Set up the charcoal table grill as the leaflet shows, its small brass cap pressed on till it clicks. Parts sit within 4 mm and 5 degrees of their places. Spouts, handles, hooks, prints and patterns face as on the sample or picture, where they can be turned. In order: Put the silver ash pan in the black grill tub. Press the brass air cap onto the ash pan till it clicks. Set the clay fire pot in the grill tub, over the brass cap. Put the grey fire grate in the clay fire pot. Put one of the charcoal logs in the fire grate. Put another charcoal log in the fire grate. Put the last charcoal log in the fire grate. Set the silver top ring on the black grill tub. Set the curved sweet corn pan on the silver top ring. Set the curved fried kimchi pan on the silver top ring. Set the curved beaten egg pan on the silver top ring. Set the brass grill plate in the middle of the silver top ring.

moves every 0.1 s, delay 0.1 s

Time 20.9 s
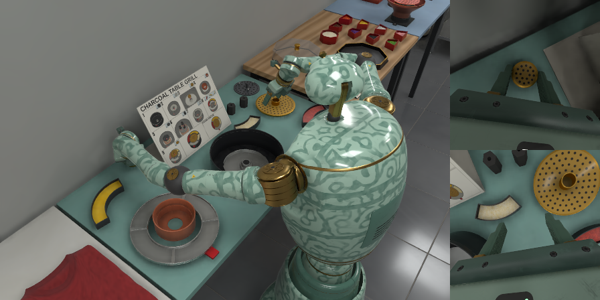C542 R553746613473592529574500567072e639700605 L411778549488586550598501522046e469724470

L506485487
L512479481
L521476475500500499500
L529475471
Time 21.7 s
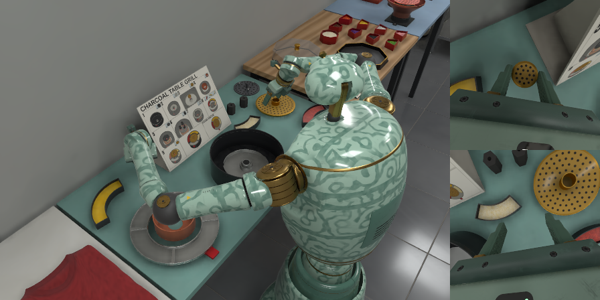C542 R553746612473592529574500567072e639700605 L428761532487585551597501523046e465720438

L545480483
L547481487500499499500
L548483492
L550485497
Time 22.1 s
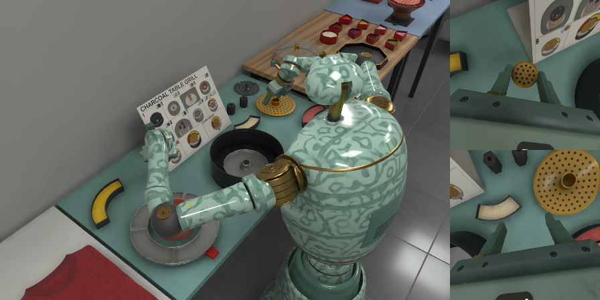C542 R553746612473592529574500567072e639700605 L447752524487585551597500524046e466716426

L551486502499500500500
L550488506499499500500
L550490510
L549491512
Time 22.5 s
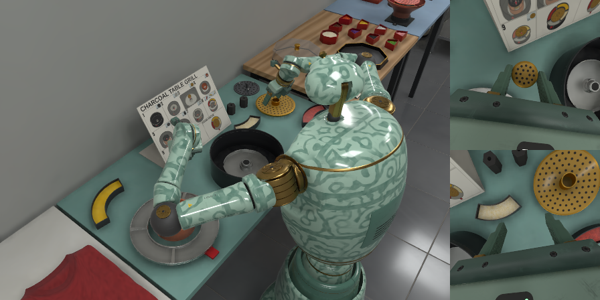C542 R553746612473592529574500567072e639700605 L469746525486586550597501525046e465715428

L549494514
L549496515500499499500
L548499514
L547502512
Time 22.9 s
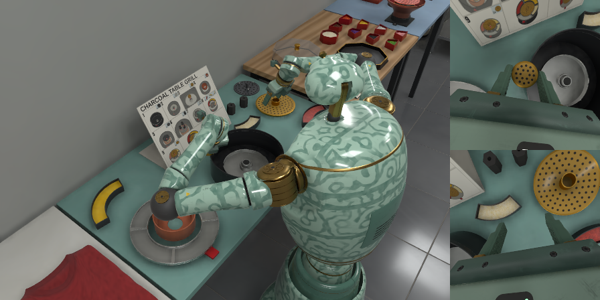C542 R553746612473592529574500567072e639700605 L494744532486586550596500527046e463717449

L545507511500500500500e503495544
L543512509e504487541
L539518506501499500500e506486537
L535524503e508488533
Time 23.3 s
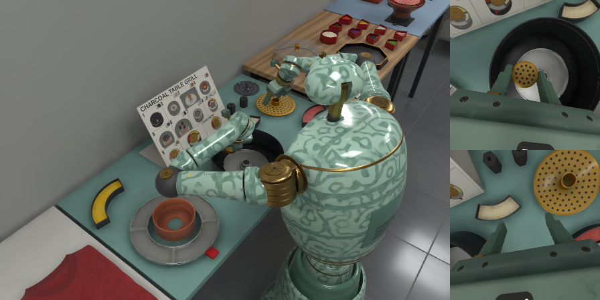C542 R553746613473592529574500567072e639700605 L513748537486586550596500527046e465713467

L528527500e508493526
L522527498e507490521
L514522497e506485516
L507514497499499500500e503486511
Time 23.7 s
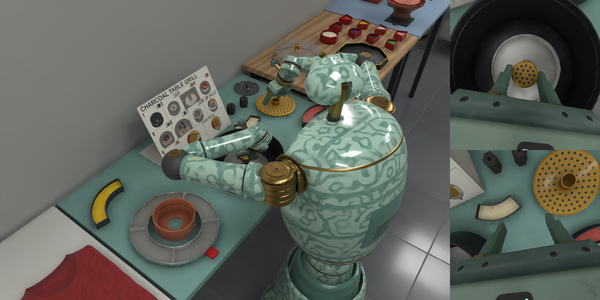C542 R553746612473592529574500567072e639700605 L524759537485585550596500528046e468710476

L503506498e502492506
L501501499e500496502
hold
hold
